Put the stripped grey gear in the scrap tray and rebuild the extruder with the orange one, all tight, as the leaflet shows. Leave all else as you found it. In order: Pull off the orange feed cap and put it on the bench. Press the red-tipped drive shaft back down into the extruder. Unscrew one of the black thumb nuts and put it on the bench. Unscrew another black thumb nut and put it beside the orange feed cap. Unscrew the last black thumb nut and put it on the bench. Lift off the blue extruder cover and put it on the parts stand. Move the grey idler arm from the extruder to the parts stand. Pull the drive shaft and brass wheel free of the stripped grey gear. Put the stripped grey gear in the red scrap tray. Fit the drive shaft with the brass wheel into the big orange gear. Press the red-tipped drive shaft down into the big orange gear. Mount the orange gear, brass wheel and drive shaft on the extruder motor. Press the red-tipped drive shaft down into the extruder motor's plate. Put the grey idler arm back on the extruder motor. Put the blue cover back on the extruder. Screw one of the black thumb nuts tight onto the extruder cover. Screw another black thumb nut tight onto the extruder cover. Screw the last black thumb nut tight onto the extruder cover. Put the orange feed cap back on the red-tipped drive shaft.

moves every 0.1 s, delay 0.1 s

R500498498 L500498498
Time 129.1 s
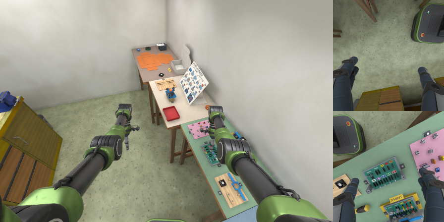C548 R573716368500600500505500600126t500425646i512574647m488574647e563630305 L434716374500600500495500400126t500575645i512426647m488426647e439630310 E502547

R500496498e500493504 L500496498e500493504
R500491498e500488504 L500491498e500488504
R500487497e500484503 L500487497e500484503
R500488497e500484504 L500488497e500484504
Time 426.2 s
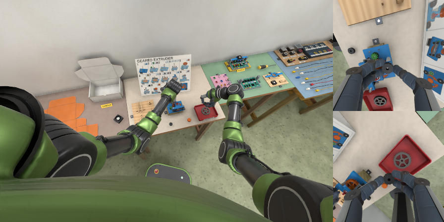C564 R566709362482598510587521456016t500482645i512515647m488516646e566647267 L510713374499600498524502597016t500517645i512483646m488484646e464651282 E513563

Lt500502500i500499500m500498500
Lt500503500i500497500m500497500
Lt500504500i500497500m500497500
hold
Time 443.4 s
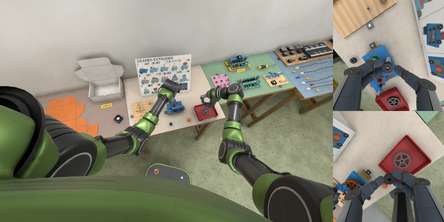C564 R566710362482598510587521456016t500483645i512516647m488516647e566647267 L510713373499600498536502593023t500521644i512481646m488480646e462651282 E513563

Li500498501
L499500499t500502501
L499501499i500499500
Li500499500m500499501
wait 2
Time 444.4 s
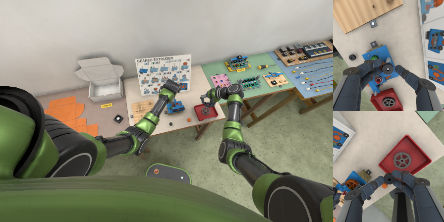C564 R566710362482598510587521456016t500483645i512516647m488516647e566647267 L510714373499600497518503598028t500523645i512478647m488478647e464651282 E513563

L499498500501430500500
L499497500502430500500
L499498500501430501500
L499498499501429501500
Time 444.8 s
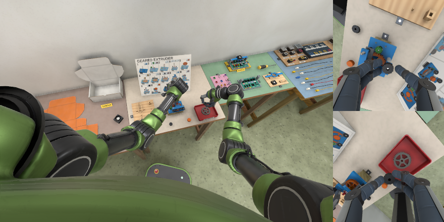C564 R566710362482598510587521456016t500483645i512516647m488516647e566647267 L509713373502600498444503583028t500523645i512478647m488478647e470647288 E513563

L499498499500429501500
Ri500494498m500492497 L499498498500429501500
L499498498500430500500
L499498498500430500500
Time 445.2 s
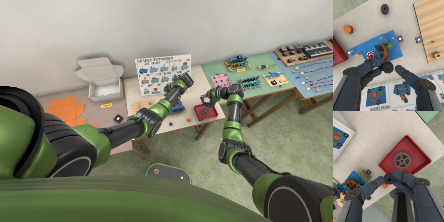C564 R566710362482598510587521456016t500483645i512516647m488516647e566647267 L509713373502600500400502507028t500523645i512478647m488478647e480635303 E513563

L498498498499430500500
L498498498499430500500
L498498498499429500500
L498498498499429500500
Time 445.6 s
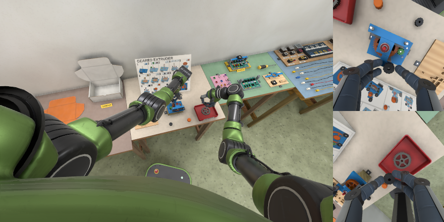C564 R566710362482598510587521456016t500483645i512516647m488516647e566647266 L510713373502600502425503433028t500523645i512478647m488478647e481624314 E513563

L498498498499429500500
L499498498499430500500
L499498497500430500500
L500498497500430500500
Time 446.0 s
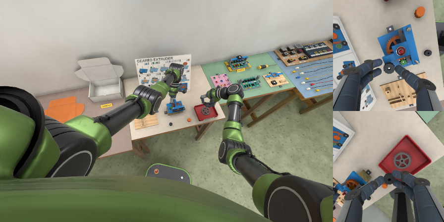C564 R566710362482598510587521456016t500483645i512516647m488516647e566647266 L510713373500600502487502401028t500523645i512478647m488478647e477624316 E513563

L499498497500429499500
L500499498500429499500
L500499498500429499500
L500499498500430499500
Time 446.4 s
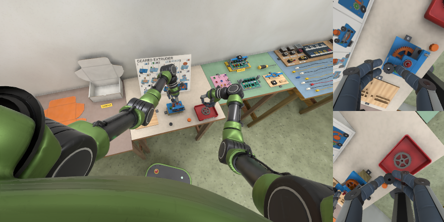C564 R566710362482598510587521456016t500483645i512516647m488516647e566647267 L510713373498600502570503428028t500523645i512478647m488478647e467639304 E513563

L500499498500430499500
L499499499500430499500
L500499499500430499500
L500500499501430499500
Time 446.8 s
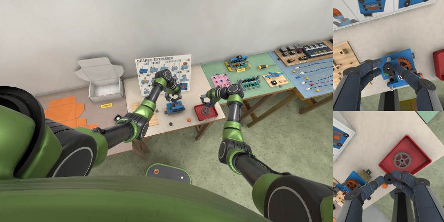C564 R566710362482598510587521456016t500483645i512516647m488516647e566647267 L510713373497600500600503500028t500523645i512478647m488478647e462647291 E513563

L500500499501431499500
L500501500501433499500t500498500i500503500m500503500
L501500500502449499500t500495500i500505500m500506500
Rt500506498i500493497 L501500500501469499500i500505500
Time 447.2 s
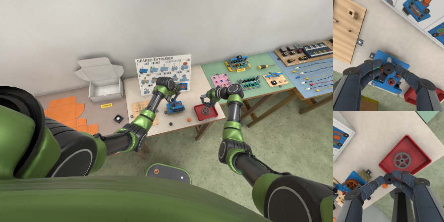C564 R566710362482598510587521456016t500483645i512516647m488516647e566647267 L509713373498600498577503564027t500523645i512479647m488478647e461650284 E513563

Lt500498499i500502499m500503499
Lt500490496i500508497m500509497
Lt500487495i500510497m500511496
Ri500495499m500493498 Lt500491497i500508498m500509497
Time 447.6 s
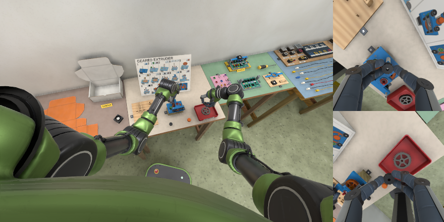C564 R566710362482598510587521456016t500482645i512515646m488516646e566647267 L510714373499600498557502582018t500518645i512483646m488483647e461651282 E513563

Lt500489496i500509497m500511496
Lm500510496
L500498499501508500500t500490497i500508498m500509497
L500499499500527500500t500491497i500507498
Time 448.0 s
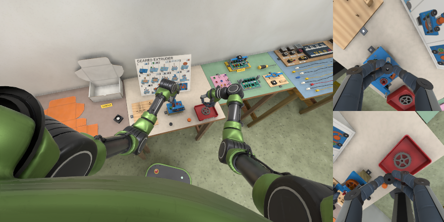C564 R566710362482598510587521456016t500482645i512515647m488516647e566647267 L510714373499600498557502582015t500517644i512485646m488484646e461651282 E513563

L500499498500547500500
L500499498500561500500t500492497m500508497
L500499498500568499500t500491497
L500499498500570499500t500490496m500509497
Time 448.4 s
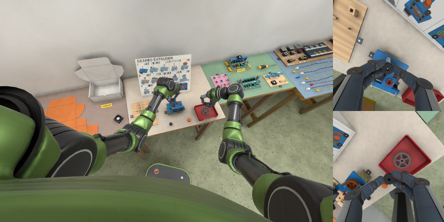C564 R566710362482598510587521456016t500482645i512515647m488516647e566647267 L510714373498600499585503552015t500517644i512485646m488484646e461650286 E513563

L500499499500571499500
L500499498500571499500
L499499498500571499500
L499498498500571499500i500508497
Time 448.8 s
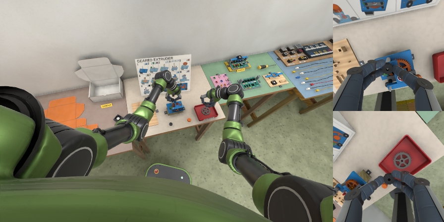C564 R566710362482598510587521456016t500482645i512515647m488516647e566647267 L510714373498600501594503465015t500516644i512485646m488484646e465642300 E513563

L498498499500570500500
L498498499499570500500m500510497
L498498499499570501500t500490497
L498498498499571501500
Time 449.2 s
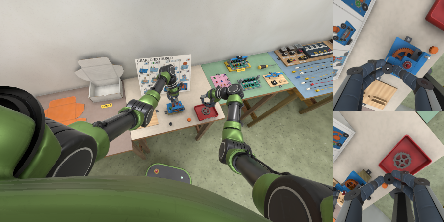C564 R566710362482598510587521456016t500482645i512515647m488516647e566647267 L510714373500600502541502409015t500517644i512485646m488484647e472631312 E513563

L498498498500571501500
L499498498500571500500
L499498498500571500500t500491497i500506498m500508497
L499498498500571500500m500507497
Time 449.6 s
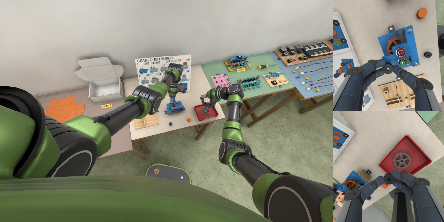C564 R566710362482598510587521456016t500482645i512515647m488516647e566647266 L509714373501600502463502407015t500517645i512485646m488484647e480622317 E513563

L499498499501571501500t500492497i500505498
L498498499501571501500
L499498500501571501500
L499498500501571501500t500491497i500506498
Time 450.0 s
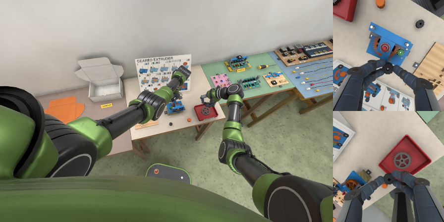C564 R566710362482598510587521456016t500482645i512515647m488516647e566647267 L509714373502600501411502454016t500517645i512485646m488484646e481628310 E513563

Ri500494497 L499498500501571501500t500490496
L499498500501571500500t500489496i500508497
L499498500501570500500
L500498500501570500500m500508497
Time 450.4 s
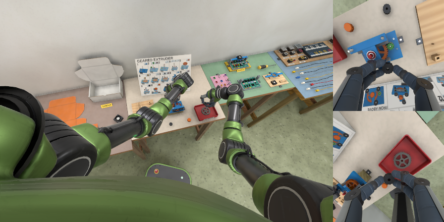C564 R566710362482598510587521456016t500482645i512515646m488516647e566647267 L509714373502600499405502532015t500517644i512485646m488485646e477639297 E513563

L500498500501570500500t500492498i500506498m500506498
L500499500501571500500t500494498m500505498
L500499500501570500500i500505498
L500498499501569500500
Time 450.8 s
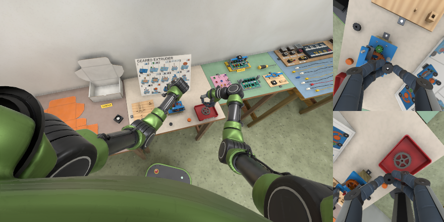C564 R566710362482598510587521456016t500482645i512515646m488516647e566647267 L510714373501600497457503590016t500517645i512485646m488485646e469648287 E513563

L500498500502563500500t500495499i500504499m500503499
L500498500502545500500t500499500i500501500m500501500
L499499500502525500500t500501500i500499500m500499500
L499499500501510500500t500502500i500498500m500498500
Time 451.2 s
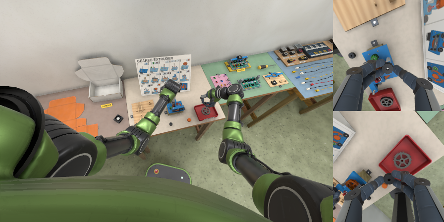C564 R566710362482598510587521456016t500482645i512515646m488516647e566647267 L510714373499600498530502595017t500518645i512484647m488483647e463651282 E513563

L499499499t500504500i500497500m500497500
L499499499
Lt500502500
Li500498500m500498500
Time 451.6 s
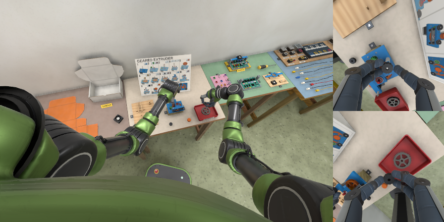C564 R566710362482598510587521456016t500482645i512515646m488516647e566647267 L510713374499600499535501594024t500522645i512481647m488480647e462651282 E513563

Lt500501500
L499499499500487500500i500498500m500498500
L499499498500466500500
L499498499500447500500t500501500
L499497499500436500500
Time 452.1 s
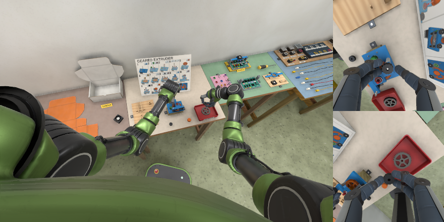C564 R566710362482598510587521456016t500482645i512515646m488516647e566647267 L510713373499600498523502597027t500522645i512479647m488479647e463651282 E513563

L499497500501432500500
L499498500501430500500
L499499500501429500500
L499498500501429501500
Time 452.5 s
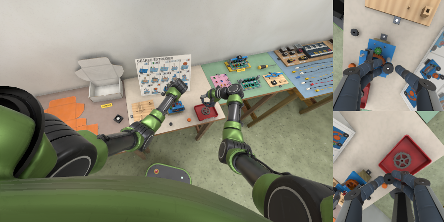C564 R566710362482598510587521456016t500482645i512515646m488516647e566647267 L509713373502600498443503582028t500523645i512478647m488478647e471646289 E513563

L499498499500429501500
L499498499500430501500
L498498498500430501500
L498498498500430501500
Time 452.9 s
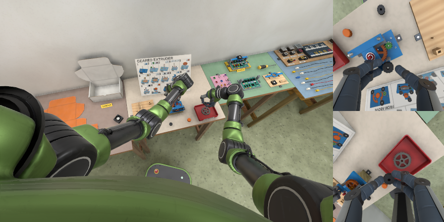C564 R566710362482598510587521456016t500482645i512515646m488516647e566647267 L509713373503600500401502515028t500523645i512478647m488478647e479636302 E513563

L498498498500429500500
L499498498499429500500
L498498498499429500500
L498498498499430500500
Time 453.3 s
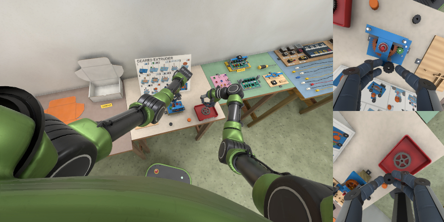C564 R566710362482598510587521456016t500482645i512515646m488516647e566647267 L510713373502600502415503448028t500523645i512478647m488478647e481627311 E513563

Ri500495499m500493497 L498498497499430500500
L499498497500430500500
L499498497500429500500
L499498497500429499500
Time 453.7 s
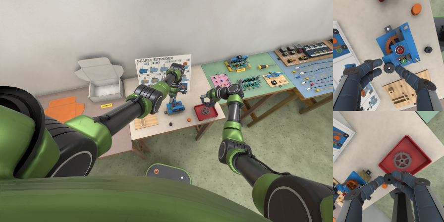C564 R566710362482598510587521456016t500482645i512515646m488516646e566647266 L510713373500600502478502402028t500523645i512478647m488478647e478624316 E513563

L500498497500429499500
L500499498500430499500
L500499498499430499500
L500499499499430499500
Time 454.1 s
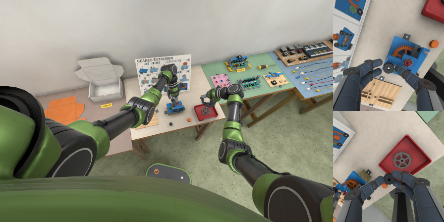C564 R566710362482598510587521456016t500482645i512515647m488516646e566647266 L510713373498600503555503417028t500523645i512478647m488478647e469635308 E513563

L500499499500430499500
L499499499500430499500
L499499499501429499500
L500499499501429499500
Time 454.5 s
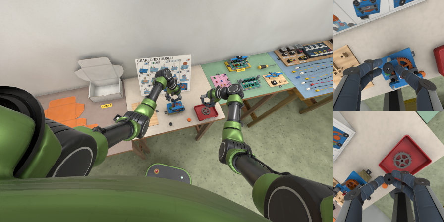C564 R566710362482598510587521456016t500482645i512515647m488516646e566647267 L510713373497600500598503482028t500523645i512478647m488478647e463644296 E513563

L500500499501430499500
L500500499501432499500
L501500500501442499500t500496500i500505500m500505500
L501499500501461499500
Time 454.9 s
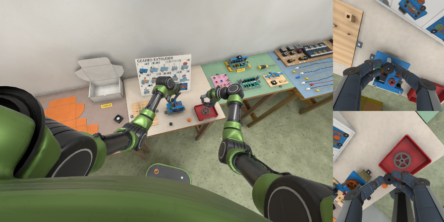C564 R566710362482598510587521456016t500482645i512515647m488516646e566647267 L509713373498600498581503558028t500523645i512478647m488478647e461650285 E513563

Lt500496500i500505500m500505500
L500499499501493500500i500502499m500502499
Lt500491497i500507497m500508497
Lt500489496i500509497m500510497
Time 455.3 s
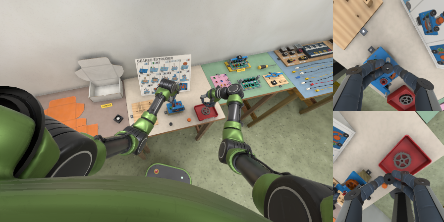C564 R566710362482598510587521456016t500482645i512515647m488516646e566647267 L510713373499600498557502582020t500519645i512483647m488482647e461651282 E513563

Lt500491497i500507498m500508498
Lt500491496i500507497m500509497
L500499499500502500500i500507498
L500499499500519500500i500508498m500509497
L500499498500540500500t500490497m500510497
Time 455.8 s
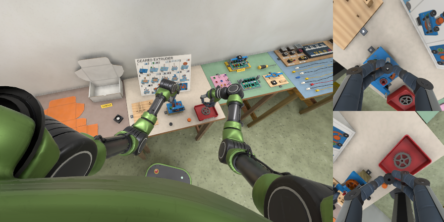C564 R566710362482598510587521456016t500482645i512515647m488516646e566647267 L510713373499600499561502579016t500517644i512485646m488484646e461651282 E513563

L500499498500557500500
L500499498500566500500t500488496i500509497
L500499499500569499500t500488496i500508497
L500499499500571499500t500490496i500507497m500508497
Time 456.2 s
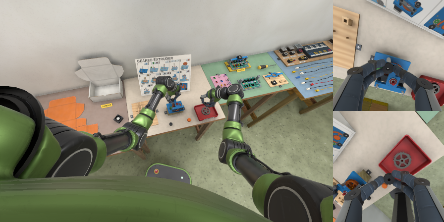C564 R566710362482598510587521456016t500482645i512515647m488516646e566647267 L510713373497600500597503523015t500517645i512485646m488484646e462648289 E513563

L500499499500571499500t500491497
L500499498500571499500
L499499498499571499500m500508497
L499499498499570500500
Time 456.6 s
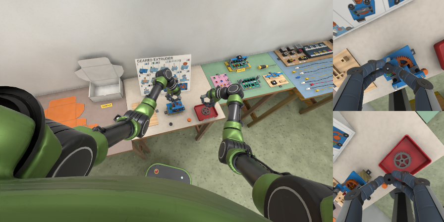C564 R566710362482598510587521456016t500482645i512515647m488516646e566647267 L510714373498600502589503454015t500517644i512485646m488484646e464643298 E513563

L499499498499570500500
L499499498500570500500
L498499498500571500500
L498499498500571501500
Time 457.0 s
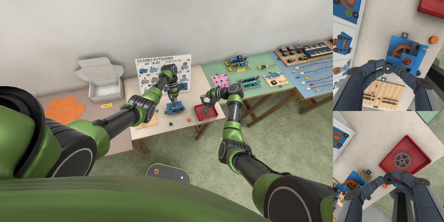C564 R566710362482598510587521456016t500482645i512515647m488516646e566647267 L510714373500600503529502404015t500517645i512485646m488484646e471632311 E513563

L498498498500571501500
L498498498500571501500
L499498499500571501500
L499498499500571501500
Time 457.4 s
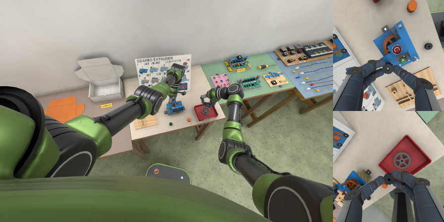C564 R566710362482598510587521456016t500482645i512515647m488516646e566647267 L509714373502600502443503418015t500517645i512485646m488484646e480623315 E513563

L499498499500570501500
L499498499500570501500
L499498500500570500500
L499499500501571500500
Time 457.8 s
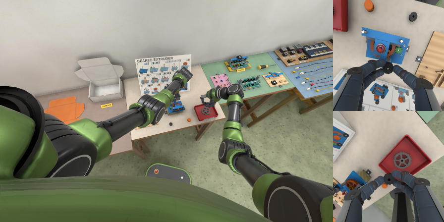C564 R566710362482598510587521456016t500482645i512515647m488516646e566647267 L509714373502600500401502484016t500518645i512485646m488485646e481632306 E513563

L499499500501571500500
L499499500501571500500
L500498500501571501500
L500499500501571501500
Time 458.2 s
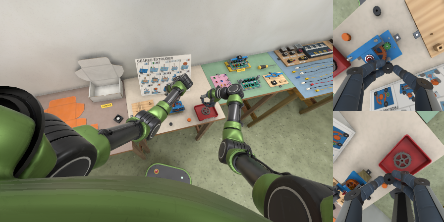C564 R566710362482598510587521456016t500482645i512515647m488516646e566647267 L510714373502600498420503560015t500517645i512484646m488486646e474643293 E513563

L499499499501571501500i500510497m500505498
L499499498501571500500m500502499
L498499498501570499500i500513496
L498499498501568499500t500492497i500512496m500498501
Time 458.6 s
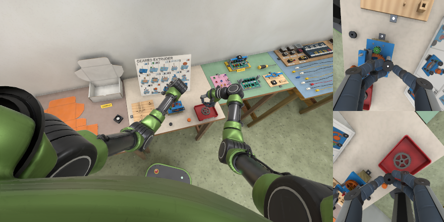C564 R566710362482598510587521456016t500482645i512515647m488516646e566647267 L510713373500600497488503599014t500516644i512482647m488490644e466649284 E513563

L498498499501553499500t500497499i500506499m500499501
Ri500494498m500493498 L498497500501533499500t500501500i500500499m500499500
Lt500502500i500499500m500498500
Lt500504500i500498499m500496500
